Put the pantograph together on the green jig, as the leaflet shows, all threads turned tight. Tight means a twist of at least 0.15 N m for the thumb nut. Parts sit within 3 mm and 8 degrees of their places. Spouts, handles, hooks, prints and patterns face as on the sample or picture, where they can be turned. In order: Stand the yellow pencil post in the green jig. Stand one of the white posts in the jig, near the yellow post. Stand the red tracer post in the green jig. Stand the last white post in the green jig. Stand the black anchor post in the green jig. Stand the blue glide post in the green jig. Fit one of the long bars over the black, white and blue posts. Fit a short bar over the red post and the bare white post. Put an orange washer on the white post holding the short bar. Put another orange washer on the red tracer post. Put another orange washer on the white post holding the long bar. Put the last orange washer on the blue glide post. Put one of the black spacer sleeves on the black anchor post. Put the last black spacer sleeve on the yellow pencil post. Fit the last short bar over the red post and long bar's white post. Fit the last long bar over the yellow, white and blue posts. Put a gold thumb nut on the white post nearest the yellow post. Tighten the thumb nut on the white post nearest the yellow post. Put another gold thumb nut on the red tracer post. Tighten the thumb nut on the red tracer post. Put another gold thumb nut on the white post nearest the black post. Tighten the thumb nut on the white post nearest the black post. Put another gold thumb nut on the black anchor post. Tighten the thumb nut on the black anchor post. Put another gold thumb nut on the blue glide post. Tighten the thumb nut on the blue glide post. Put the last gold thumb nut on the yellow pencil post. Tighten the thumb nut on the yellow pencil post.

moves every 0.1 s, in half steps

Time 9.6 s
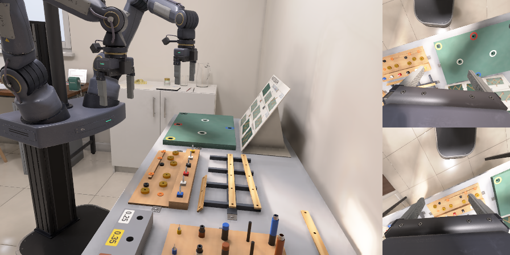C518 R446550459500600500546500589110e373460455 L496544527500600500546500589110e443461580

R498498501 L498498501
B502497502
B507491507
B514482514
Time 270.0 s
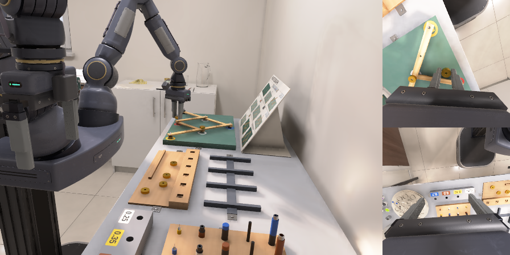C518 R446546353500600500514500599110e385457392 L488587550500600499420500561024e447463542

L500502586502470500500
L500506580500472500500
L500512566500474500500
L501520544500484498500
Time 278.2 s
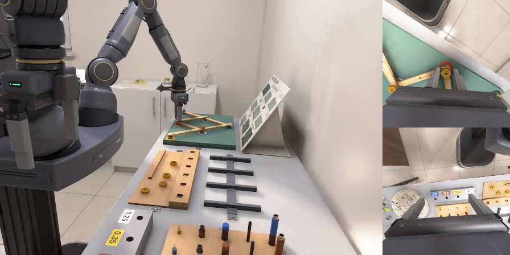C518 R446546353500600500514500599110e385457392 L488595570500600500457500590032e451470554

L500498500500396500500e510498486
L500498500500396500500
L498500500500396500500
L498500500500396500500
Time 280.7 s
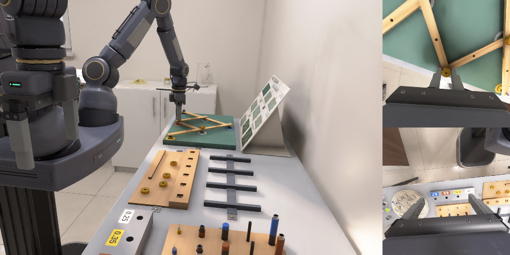C518 R446546353500600500514500599110e385457392 L489595570500600500519500402024e466471534

L498498500500526500500
L498498500500556500500
L498498500500580500500
L498498500500594500500
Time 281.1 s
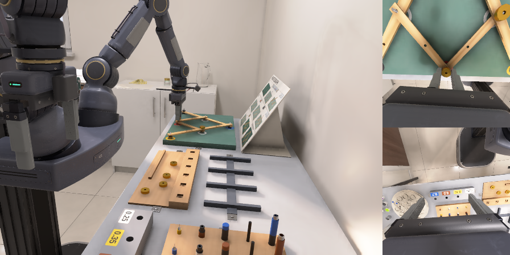C518 R446546353500600500514500599110e385457392 L489595570500600500474500404024e464470536

L498498500500602500500e471494537
L498498502500606500500
L498498502498606500500
L498498500500602500500
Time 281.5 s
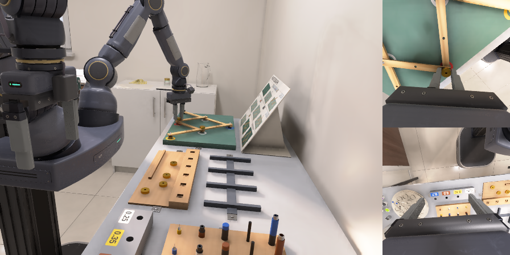C518 R446546353500600500514500599110e385457392 L489595570500600500413499451024e458469544

L498498500500604498500
L498498500500606498500
L498500500500602500500
L498500500500604500500
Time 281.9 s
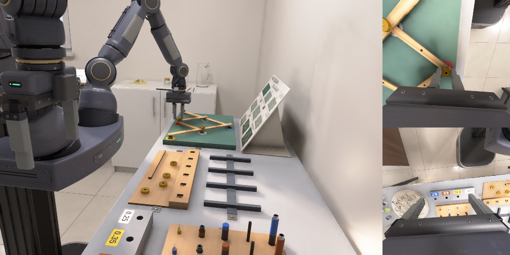C518 R446546353500600500514500599110e385457392 L489595570500600500402500518024e454469549

L498498500500604500500
L498498500500602500500
L498498500500606500500
L498498500500606500500
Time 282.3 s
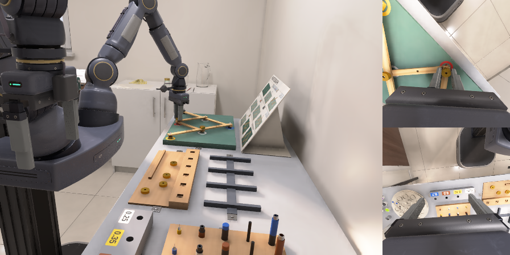C518 R446546353500600500514500599110e385457392 L488595570500600500452500588024e451470553

L498498500500604500500
L498498500500604500500
L498500500500606500500
L498500500500604500500
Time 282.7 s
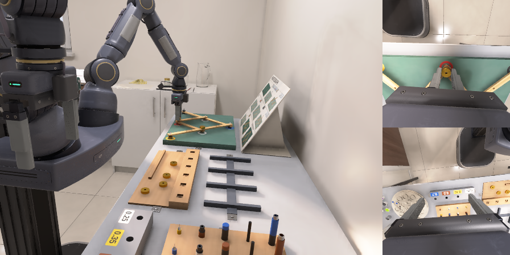C518 R446546353500600500514500599110e385457392 L489595570500600500527500596024e448471557

L498500500500606500500
L498498500500606500500
L498498500500602498500
L498498500500604498500
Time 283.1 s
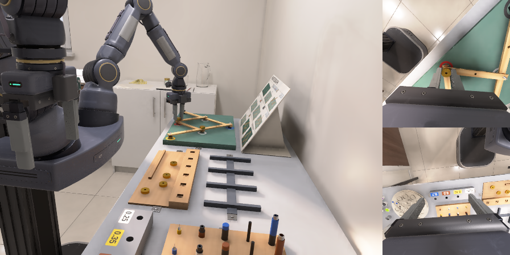C518 R446546353500600500514500599110e385457392 L489595570500600500588500548024e445472561

L498498500500604500500
L498500500502604500500
L498500500500586500500
L498498500500564500510
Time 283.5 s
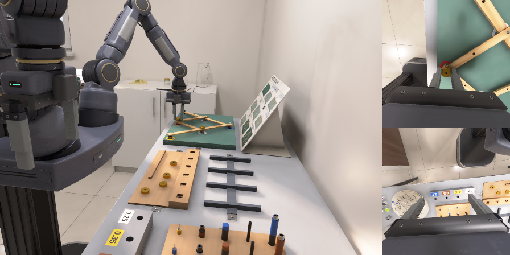C518 R446546353500600500514500599110e385457392 L489595570500600500598500480024e442473564

L498498500500536500508
L498498500500514500500
hold
L500500500500494500500
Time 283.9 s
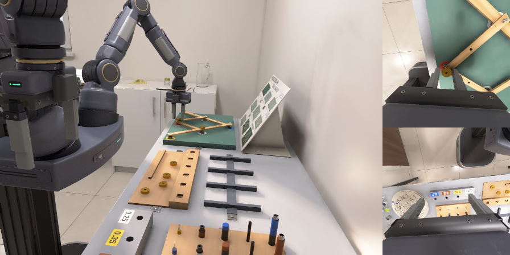C518 R446546353500600500514500599110e385457392 L488595570500600500595500469032e442474565

L500500500500472500500
L498498498500444500500
L498498500500418500500
L498498500500400500500
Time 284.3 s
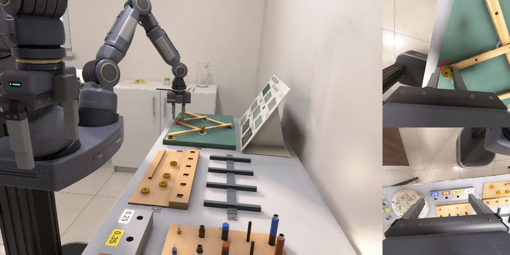C518 R446546353500600500514500599110e385457392 L488595570500600500598500517032e443473563

L498498500500394500500
L498498500500392500500
L498500500500392500500e510496488
L498500500500390500500
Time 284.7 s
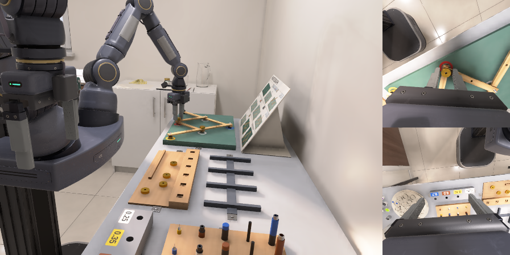C518 R446546353500600500514500599110e385457392 L488595570500600500555500584032e446472560

L498500498500392500500
L500498498500390500500
L498498500500390500500
L498498500500392500500
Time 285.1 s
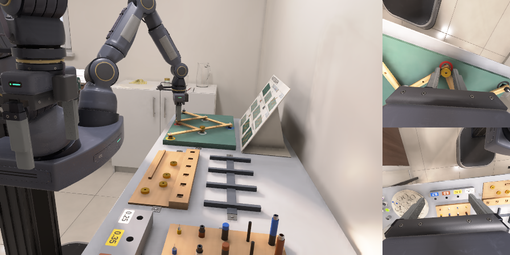C518 R446546353500600500514500599110e385457392 L488595570500600500476500597032e449470556

L498500500500390500500
L500500500500392500500
L500498500500394500500
L498498500500390500500
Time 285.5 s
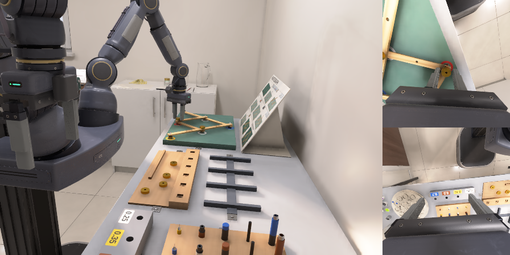C518 R446546353500600500514500599110e385457392 L489595570500600500413500549032e453470551

L498498500500390500500
L498500500500390500500
L498500500500392500500
L498498500500396500500e512500482
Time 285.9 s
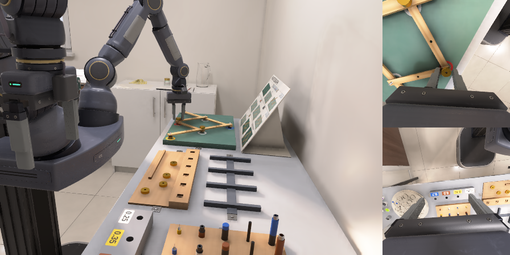C518 R446546353500600500514500599110e385457392 L489595570500600500405500469032e457469546

L498498500500412498500
L498498500500430498500
L498500498500460500500
hold
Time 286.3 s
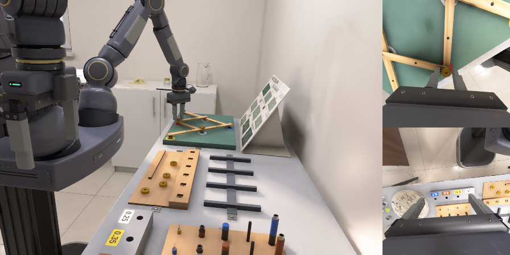C518 R446546353500600500514500599110e385457392 L489595570500600500426500433032e459469543

hold
L498498502500500500469
hold
hold
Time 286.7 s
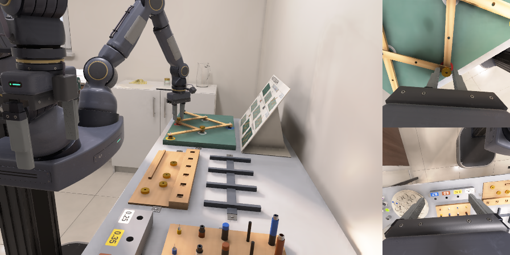C518 R446546353500600500514500599110e385457392 L489595570500600500427500432031e459469543

hold
hold
hold
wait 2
L498498500500528500500
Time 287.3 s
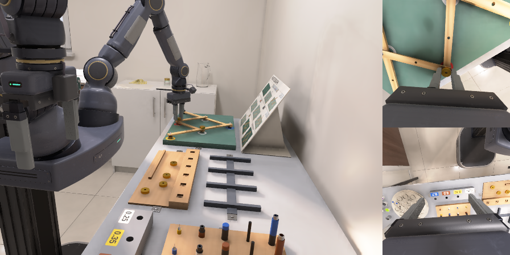C518 R446546353500600500514500599110e385457392 L489595570500600500425500434024e459469543

L498498500500556500500
L498500500500580500500
L498500500500598500500
L498498500500604500500
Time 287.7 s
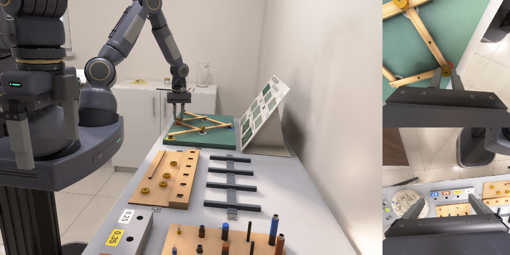C518 R446546353500600500514500599110e385457392 L489595570500600500400500492024e456469547

L498498500500604500500
L498498500500606500500
L498500500500606500500
L496500500500606500500
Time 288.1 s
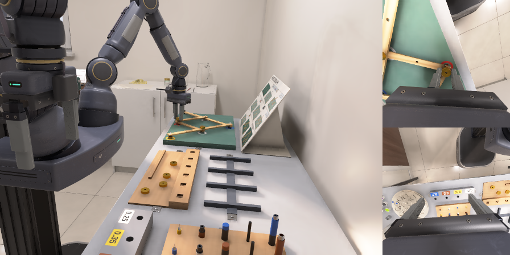C518 R446546353500600500514500599110e385457392 L489595570501600500425500566024e452470552

L496498500500606500500
L498498500500604502500
L498500500502604502500
L498500500502604500500
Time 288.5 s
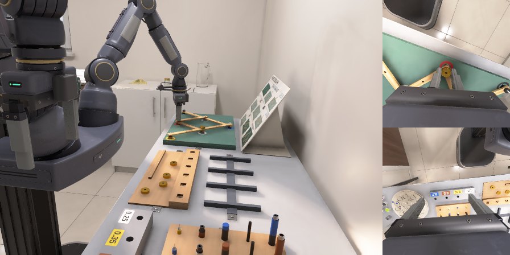C518 R446546353500600500514500599110e385457392 L489595570500600500484500599024e449471556

L498498500500606500500
L498498502500604500500
L498500502500606500500
L498500500500606500500
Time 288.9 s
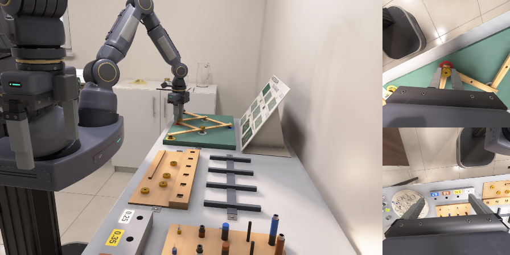C518 R446546353500600500514500599110e385457392 L489595570500600500568500574024e446472560

L498498500500604500500
L498498500500606498500
L498500500500604498500
L498500500502606500500
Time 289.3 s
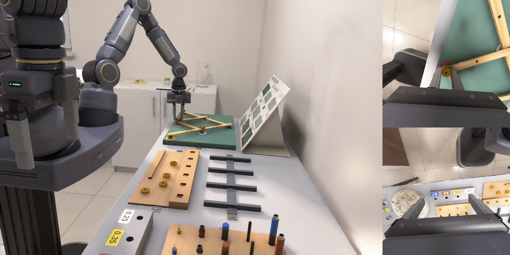C518 R446546353500600500514500599110e385457392 L488595570500600500600500503024e443473563

L498498500502604500500
L498498500500586500500
L498500500500564500510
L498500500500538500508
